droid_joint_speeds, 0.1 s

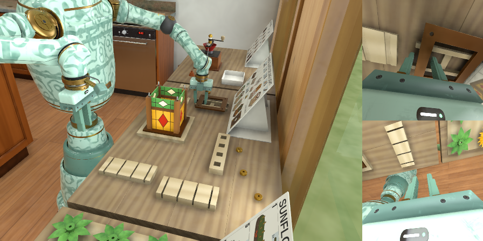R joints 40 100 -40 133 122 -97 -114, 299 -405 1043, 0 1 -100, 0 -100 -1, 24. L joints 76 40 -101 75 101 -74 -30, 514 287 821, 2 1 -100, 100 1 2, 43. Torso joints 374. Base. Camera 736 -993 1468, -21 83 -51, 97 26 3

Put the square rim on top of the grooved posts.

[0.00, 0.00, 0.00, 0.00, 0.00, 0.00, 0.00, 0.78, -0.01, -0.01, 0.00, -0.02, 0.00, 0.00, -0.01, 0.97, 0.000, 0.000, 0.000, 0.00]
